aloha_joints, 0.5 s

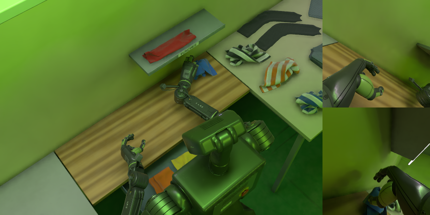R joints 31 15 -21 68 -66 -68 86, 640 -407 884, 46 -66 -60, 34 -49 80, 49, tips 15 15 125, 23 79 126, 7 79 125, -10 40 66, -21 39 59. L joints 4 39 -37 131 -10 -42 122, 437 71 931, 44 -83 -34, -88 -47 0, 40, tips 15 -19 124, 24 -74 126, 6 -74 125, -10 -40 66, -21 -39 60. Torso joints 416. Base. Camera -325 439 2433, 46 -31 -83, -62 -79 -5
[0.067, 0.686, -0.648, 2.291, -0.178, -0.737, 2.137, 0.42, 0.015, -0.019, 0.124, 0.024, -0.074, 0.126, 0.006, -0.074, 0.125, -0.010, -0.040, 0.066, -0.021, -0.039, 0.060, 0.537, 0.261, -0.364, 1.186, -1.156, -1.188, 1.507, 0.51, 0.015, 0.015, 0.125, 0.023, 0.079, 0.126, 0.007, 0.079, 0.125, -0.010, 0.040, 0.066, -0.021, 0.039, 0.059, 0.416, 0.000, 0.000, 0.000]

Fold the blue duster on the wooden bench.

[0.068, 0.686, -0.648, 2.290, -0.177, -0.737, 2.137, 0.42, 0.015, -0.019, 0.124, 0.024, -0.074, 0.126, 0.006, -0.075, 0.125, -0.010, -0.040, 0.066, -0.021, -0.039, 0.059, 0.306, 0.371, -0.290, 1.560, -0.972, -1.101, 1.407, 0.52, 0.015, 0.014, 0.125, 0.023, 0.079, 0.126, 0.007, 0.079, 0.125, -0.010, 0.040, 0.066, -0.021, 0.039, 0.059, 0.416, 0.000, 0.000, 0.000]
